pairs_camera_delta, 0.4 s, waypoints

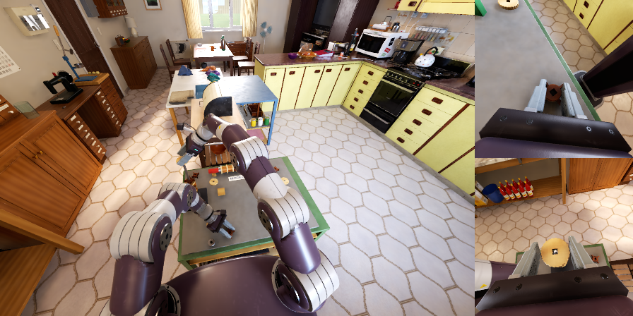R -255 0 716, -70 62 37, -24 -68 69, 57. L -38 382 815, 66 69 29, -40 65 -65, 31. Base. Camera 881, 0 -71 -71

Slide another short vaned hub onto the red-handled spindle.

R: position x=+0 y=+56 z=+56 grip=-7 | L: position x=-36 y=-78 z=-44 rotation rx=-0.2 ry=-8.7 rz=-8.5 grip=-6 | base forward=+0 left=+0 turn_left=+0.0
